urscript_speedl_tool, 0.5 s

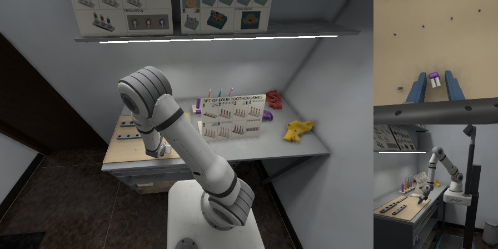R -141 735 404, 7 85 51, 99 -1 -13, 32. Base. Camera 759, 0 77 63, 100 0 0

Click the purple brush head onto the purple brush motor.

speedl(in_tool([0.000, 0.000, 0.000, 0.00, 0.00, 0.00]), a=5)
rq_move(255)
set_base([0.000, 0.000, 0.000])
